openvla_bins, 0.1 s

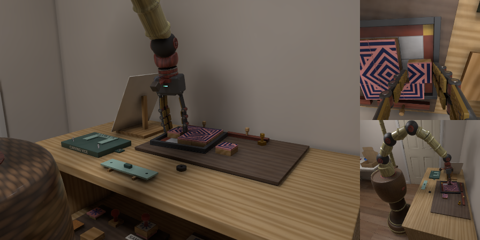R -14 20 1019, 13 92 37, -88 -6 47, 54. Base. Camera 319, -1 -97 -24

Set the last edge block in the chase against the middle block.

127 127 128 126 130 122 105 128 128 128
